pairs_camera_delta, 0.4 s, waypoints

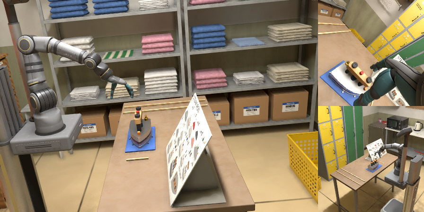R -180 -46 1527, 9 93 36, 100 -9 -3, 81, tips 13 -10 103, 20 87 105, 5 89 105. Base. Camera 728, -9 -93 -36

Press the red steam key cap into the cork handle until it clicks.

position x=-3 y=+0 z=+0 rotation rx=+0.3 ry=+0.1 rz=+0.3 thumb thumb_x=+0 thumb_y=+0 thumb_z=+0 index index_x=+0 index_y=+1 index_z=+0 middle middle_x=+0 middle_y=+1 middle_z=+0 | base forward=+0 left=+0 turn_left=+0.0
